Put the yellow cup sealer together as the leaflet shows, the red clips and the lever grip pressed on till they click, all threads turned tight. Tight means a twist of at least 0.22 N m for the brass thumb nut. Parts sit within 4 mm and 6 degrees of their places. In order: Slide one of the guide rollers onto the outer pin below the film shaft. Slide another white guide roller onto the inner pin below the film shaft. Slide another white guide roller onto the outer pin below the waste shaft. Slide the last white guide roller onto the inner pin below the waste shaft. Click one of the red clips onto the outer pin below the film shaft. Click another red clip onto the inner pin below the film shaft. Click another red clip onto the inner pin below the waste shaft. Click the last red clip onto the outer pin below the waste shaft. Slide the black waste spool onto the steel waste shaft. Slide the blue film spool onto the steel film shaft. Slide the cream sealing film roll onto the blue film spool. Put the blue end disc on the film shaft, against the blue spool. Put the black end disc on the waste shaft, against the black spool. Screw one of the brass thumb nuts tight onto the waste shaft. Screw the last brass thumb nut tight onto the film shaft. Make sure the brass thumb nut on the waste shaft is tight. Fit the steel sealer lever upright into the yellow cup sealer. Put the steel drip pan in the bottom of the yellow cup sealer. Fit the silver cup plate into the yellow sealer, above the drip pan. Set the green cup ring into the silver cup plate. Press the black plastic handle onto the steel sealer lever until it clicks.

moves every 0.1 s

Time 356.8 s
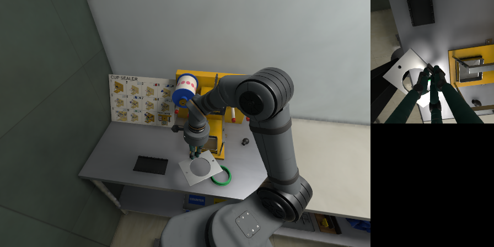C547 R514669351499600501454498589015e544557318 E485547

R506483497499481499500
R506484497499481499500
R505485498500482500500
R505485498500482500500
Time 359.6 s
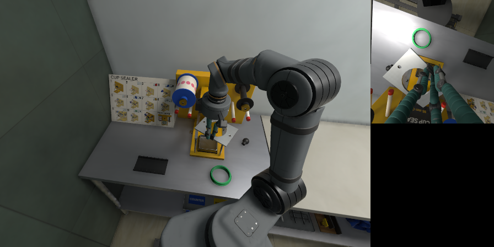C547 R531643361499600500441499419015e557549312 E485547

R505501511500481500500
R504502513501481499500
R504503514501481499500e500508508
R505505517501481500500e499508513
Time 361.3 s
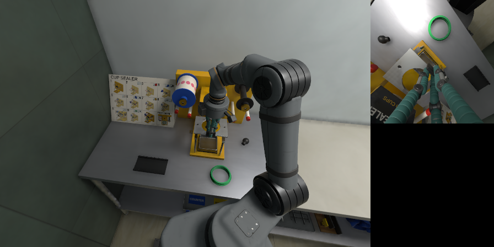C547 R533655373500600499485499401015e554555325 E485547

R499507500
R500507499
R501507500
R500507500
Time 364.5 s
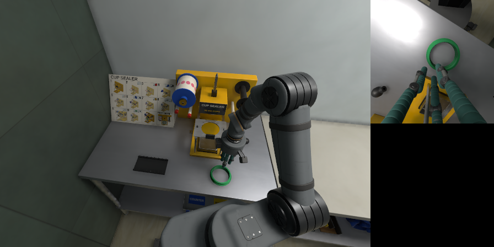C547 R553687352500600499453499412028e562562325 E485547

hold
hold
R501509501
R501517501
R501520501
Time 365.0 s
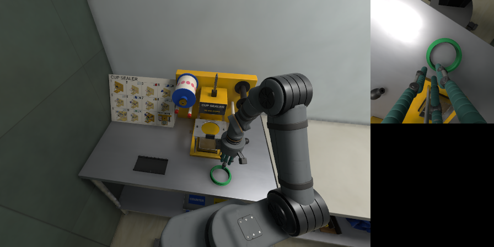C547 R554691353500600499453499412028e561565327 E485547

R500517501
R500513500
R500508500
R500504500
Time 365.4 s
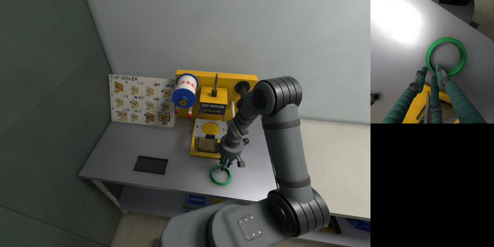C547 R554697353500600499453499412028e560569331 E485547

hold
hold
R500500500500500500472
hold
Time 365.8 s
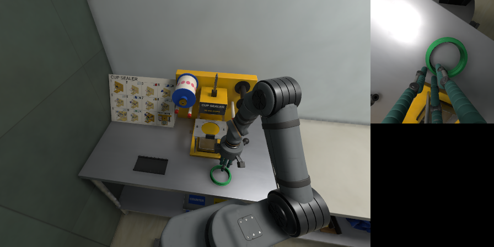C547 R554697353500600499453499412026e560569331 E485547

hold
hold
hold
hold
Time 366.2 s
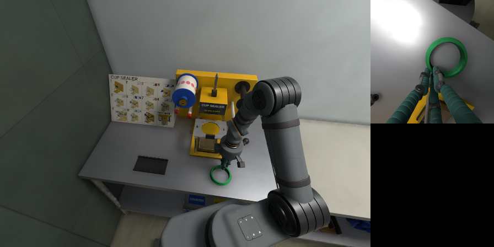C547 R554697353500600499453499412010e560569331 E485547

hold
hold
hold
hold
R500485500
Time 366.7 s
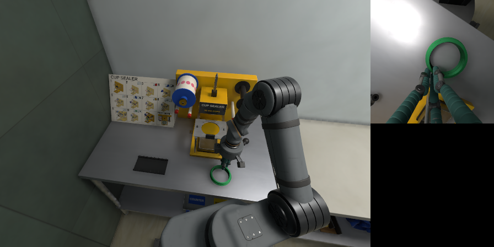C547 R554697353500600500453500412009e560569331 E485547

R500469500
R499457497500502500500
R497451496500503500500
R495448498499505500500
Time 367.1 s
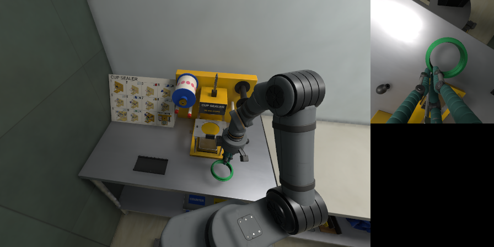C547 R553680352500600501451500413009e563558320 E485547

R494448500499507500500
R494449505499508500500
R494449511499509499500
R494452519499511499500
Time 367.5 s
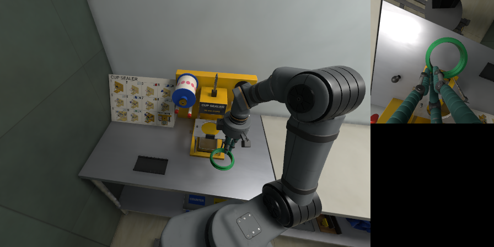C547 R550657354500600500441500419009e565550308 E485547

R493457527499513499500
R493466537500514500500
R494476545500514500500
R496489550500514499500e490514540
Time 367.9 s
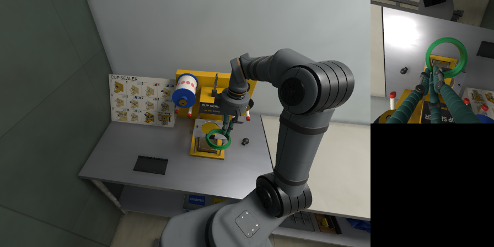C547 R548642368499600499427499432009e563550315 E485547

R497500553501513499500e491519544
R498511551501511500500
R498518547501509501500
R499523533502506500500
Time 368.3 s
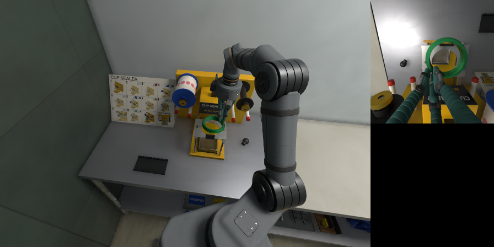C547 R547645389499600498416499445009e559559335 E485547

R500524518502503500500
R500519506
R501512502
R500506501
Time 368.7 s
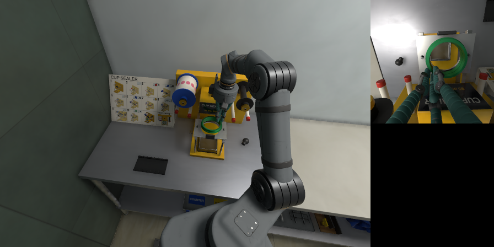C547 R547653394500600500415500448009e558563339 E485547

hold
hold
hold
R499500499502501497500
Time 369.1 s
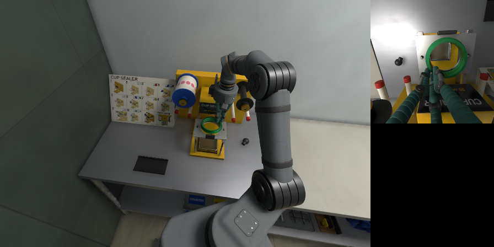C547 R547654394500600500415500448009e558563339 E485547

R497500498503501495500
R497501497503500496500
R498502499502499498500
R500503500500500499500
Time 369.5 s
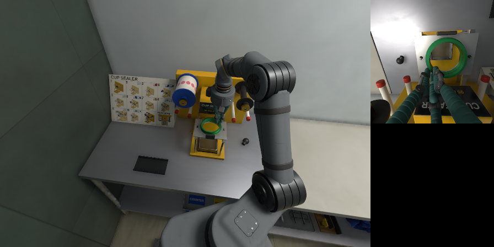C547 R546655394505600504415507448009e556562337 E485547

R499503499
R498502499500500500500
R498501499
R500503499499500502500
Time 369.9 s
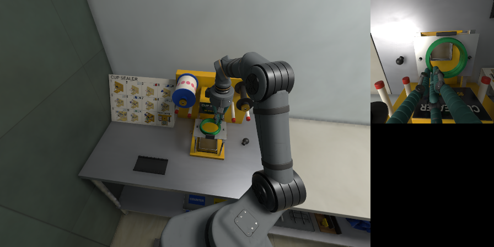C547 R545656393506600504415507448009e555562337 E485547

R501506500498500504500
R501507501498500504500
R501506501498500504500
R501504501498500503500
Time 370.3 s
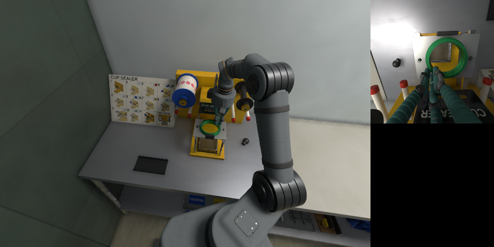C547 R546659394500600500415500448009e557564339 E485547

R502503501499500502500
hold
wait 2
R500501500500500500515
hold
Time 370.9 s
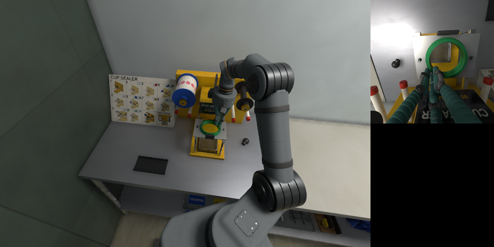C547 R546659394499600500415499448009e558564340 E485547

hold
hold
hold
hold
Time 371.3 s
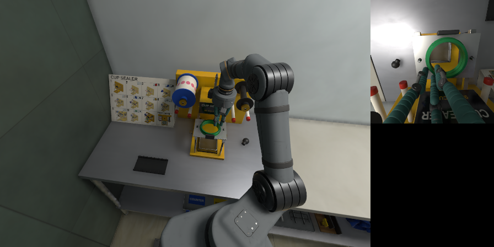C547 R546659394499600500415499448024e558564340 E485547

hold
hold
R501492500
R501478500
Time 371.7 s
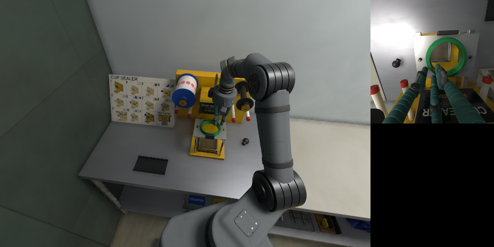C547 R546657394499600500415499448024e558564340 E485547

R502470491500498501522
R504470475500493502500
R509476463500488502500
R513485459500485503500
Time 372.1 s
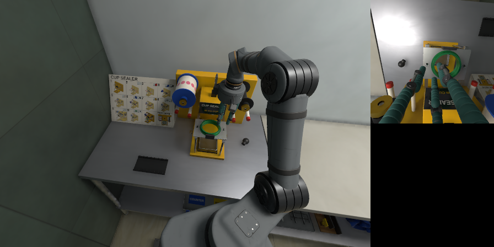C547 R549645383496600501422497437041e561557329 E485547

R515494461500483504500
R517500466500482504500
R519503472501482503500
R521505478502482503500
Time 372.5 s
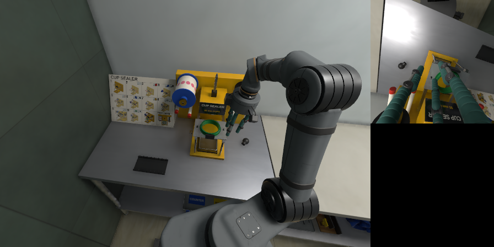C547 R556645369491600501442496419046e568552314 E485547

R522508483502482503500
R524512489502483503500
R525516495503483503500
R526518500504483503500
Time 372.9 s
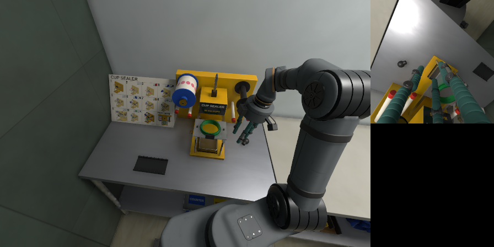C547 R567651365486599503465498406046e575552310 E485547

R528521506505482502500
R529525512506482502500
R530528518506483502500e521521518
R531530523506483501500e521524522
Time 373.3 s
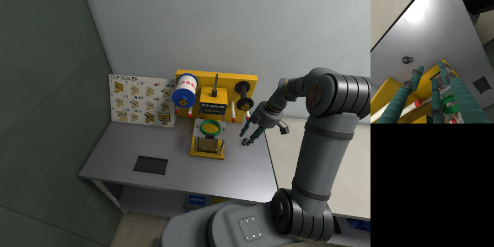C547 R580662371481598506491504401046e583558316 E485547

R530532526506484500500
R528533530507486500500
R526533533506487500500
R525531535506489500500
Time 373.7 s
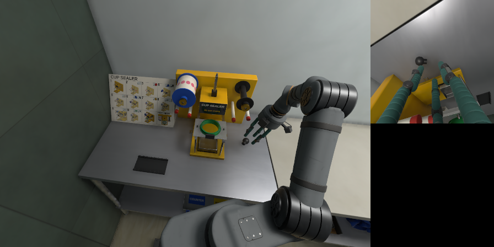C547 R592676384478597509512512401046e592570329 E485547

R518529531505492499500
R508527522503495499500
R501522512502498499500
R498514505
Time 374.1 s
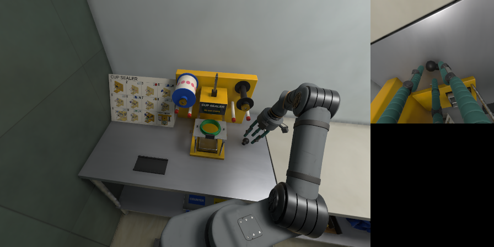C547 R595687392478597511518515403046e596581338 E485547

R498507502
hold
hold
hold
hold
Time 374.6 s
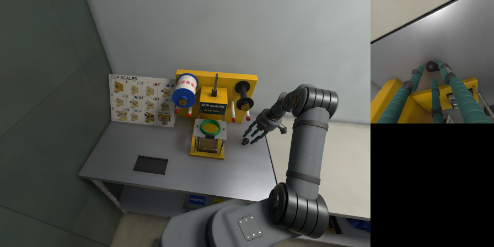C547 R595688392478597512518516403046e596582338 E485547

R498509503500500499500
R496518505
R495520505
R496517503
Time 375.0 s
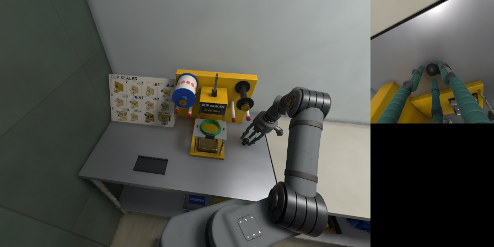C547 R594695394479597512518516403046e595586341 E485547

R497513501
R497509501
R499505501
hold
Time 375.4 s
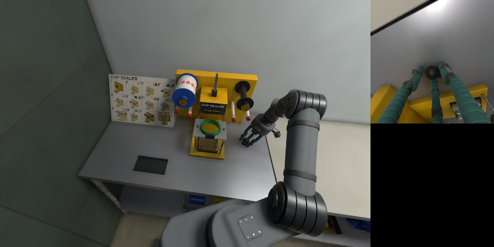C547 R593698394479597512518516403046e595588343 E485547

hold
R500500500501500500460
R500500500500500500460
R500500500500500500460
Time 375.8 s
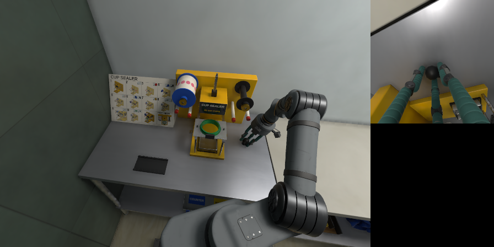C547 R593698394479597512518516403038e595588343 E485547

R500500500500500500460
hold
hold
hold
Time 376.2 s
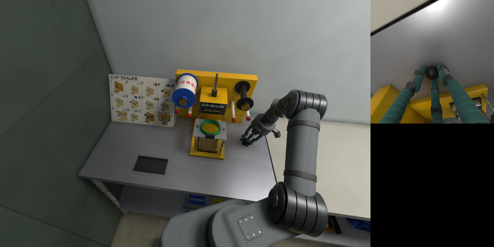C547 R593698394479597512518516403036e595588343 E485547

hold
R503486498
R507471497500500499500
R515461497502499496500
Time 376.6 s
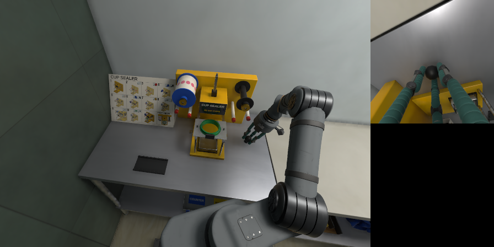C547 R595690393480597513519517403036e595584340 E485547

R521459499505498492500
R524461502507498488500
R524464506509497486500
R521467509510496486500e492481477
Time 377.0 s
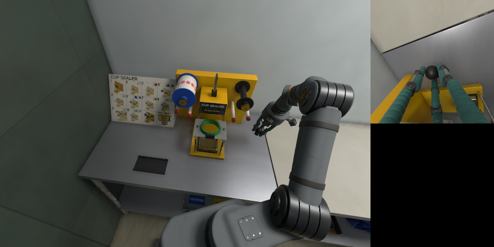C547 R605673395497597525526525407036e593572331 E485547

R518467511510496486500
R515465512512496487500
R511464513513495488500
R507464514513494488500
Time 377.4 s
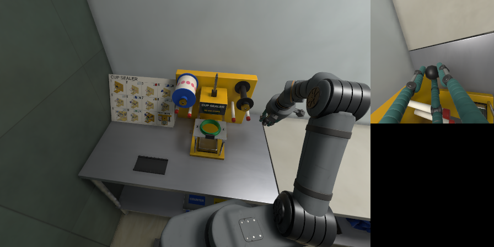C547 R611658400513590542538535414036e589564321 E485547

R505464515513494489500
R501464516514494490500
R498463516514493491500
R493462516514492492500
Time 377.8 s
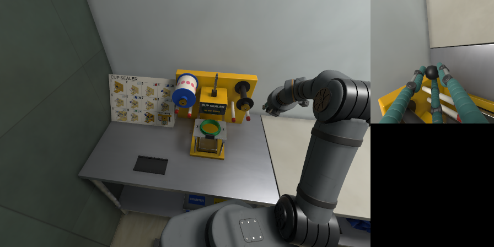C547 R611642407520576561552545427036e585558312 E485547

R490463516514491493500
R486465516514490494500
R484465515514490495500
R479465514514489496500e495490490
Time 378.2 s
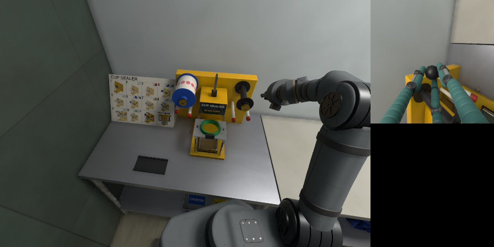C547 R605626413516560579566553446036e583555305 E485547

R475466513514488496500e495489493
R471469513513487497500e495491495
R471468512512487498500
R467470510511486498500
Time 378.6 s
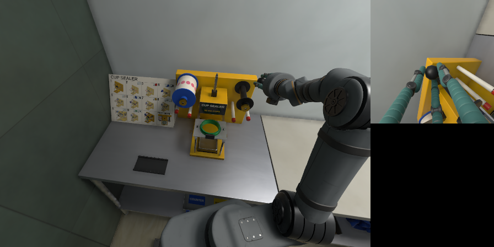C547 R592612419502543590576558471036e581551302 E485547

R465471509512486499500
R463474507511485499500
R460475506510484499500
R458476504509484500500
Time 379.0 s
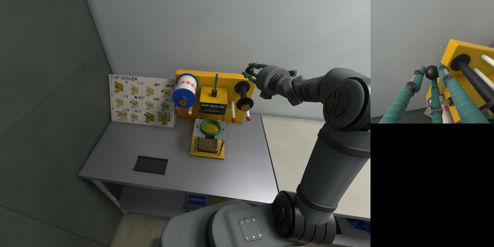C547 R575601421481529594581559498036e580551301 E485547

R457478503509484501500
R455480501508483500500
R454483500507483500500
R452486499506482501500
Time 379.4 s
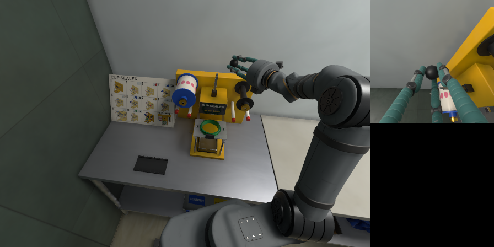C547 R555592422458518589578558525036e579551304 E485547

R453490498505483501500
R464499499503487500500
R476507499502492500500
R489509499502496500500
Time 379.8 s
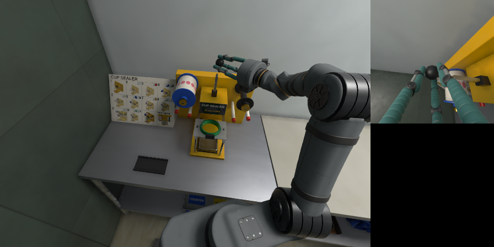C547 R541593421444514581572557540036e578553309 E485547

R497509499
R500505500
hold
hold
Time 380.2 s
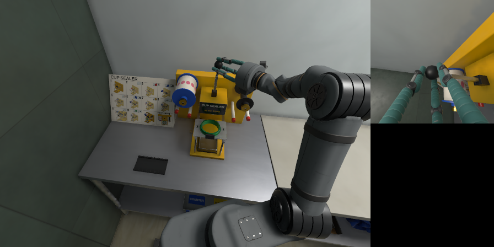C547 R541595421443514581572556541036e578554311 E485547

R501500500
R501501500
R501505498500500501500
R500509496
R500510496
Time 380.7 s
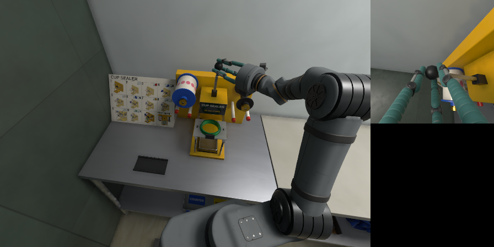C547 R541597420443514581571557541036e579554311 E485547

R500509498
R500506500
hold
R500500500499500500500
